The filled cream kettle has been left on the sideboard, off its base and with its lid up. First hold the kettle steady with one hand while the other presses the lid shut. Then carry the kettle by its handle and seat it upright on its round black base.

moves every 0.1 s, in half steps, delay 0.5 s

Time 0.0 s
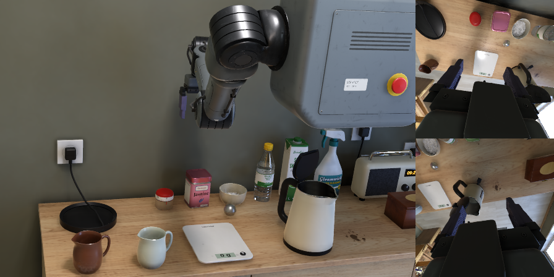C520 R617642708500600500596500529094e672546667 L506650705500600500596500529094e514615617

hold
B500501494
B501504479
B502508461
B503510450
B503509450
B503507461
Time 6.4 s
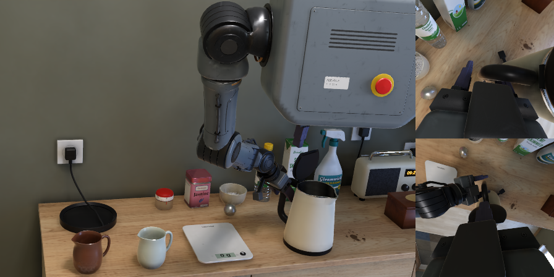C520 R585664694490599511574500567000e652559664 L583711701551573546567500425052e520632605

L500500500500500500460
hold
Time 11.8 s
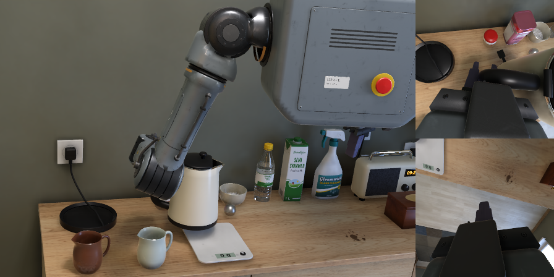C520 R618656662490599511574500567000e690552646 L472697680497574567600502502027e483635556

L399494489502472492500
L396494491502472492500
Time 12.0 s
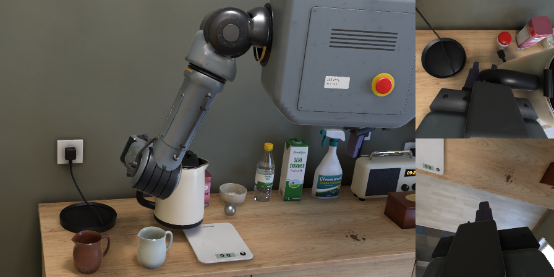C520 R618656662490599511574500567000e690552646 L461697678491574566599501512027e481634556

L397494493504472491500
L397494493505472492500
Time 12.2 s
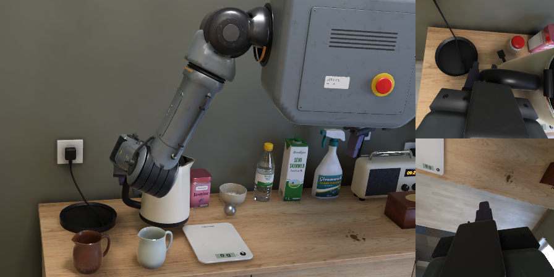C520 R618656662490599511574500567000e690552646 L449697676484574565598502521027e479633557

L400496494505472492500
L404500496505472492500
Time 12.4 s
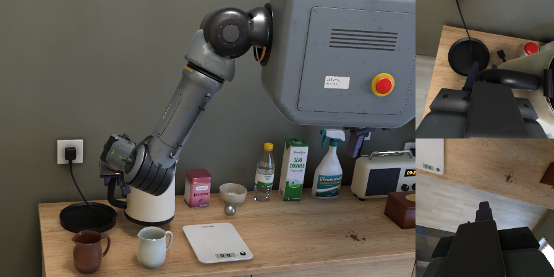C520 R618656662490599511574500567000e690552646 L438698674478575563595502531027e478633559

L413502500507472493500
L438510503507478493500
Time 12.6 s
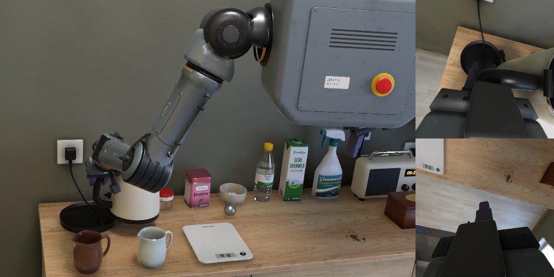C520 R618656662490599511574500567000e690552646 L423698673469575559590503544027e475632562

L464516503506486491500
L485508502
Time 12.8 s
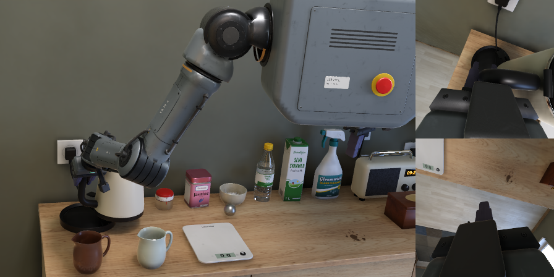C520 R618656662490599511574500567000e690552646 L415698672464575556586503551027e473631566

L496498500
L500494500506500494500
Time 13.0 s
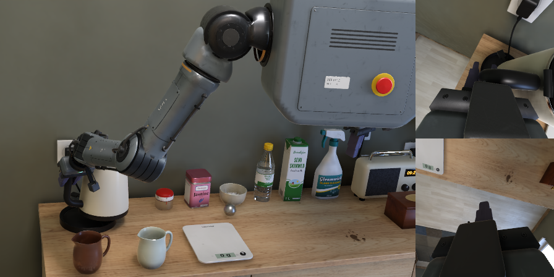C520 R618656662490599511574500567000e690552646 L404699672458575552580504560027e471630571

L501492502507498493500
L500492504508498490500
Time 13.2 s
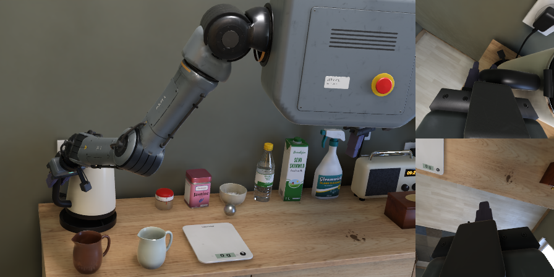C520 R618656662490599511574500567000e690552646 L398702672455575549575502566027e471629576

hold
L498490504509500492500
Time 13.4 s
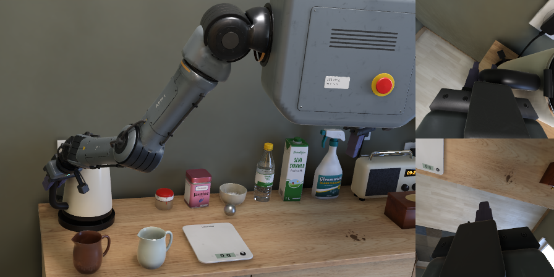C520 R618656662490599511574500567000e690552646 L397703672455575549575502567027e471629576

L499492503
hold
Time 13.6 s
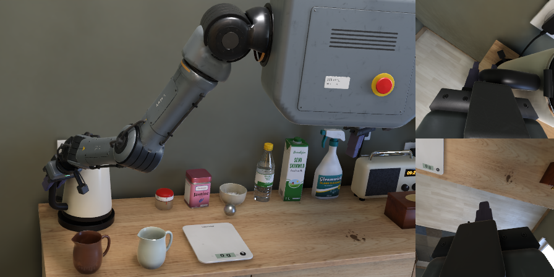C520 R618656662490599511574500567000e690552646 L397703671455575549575502567027e471629576

hold
hold
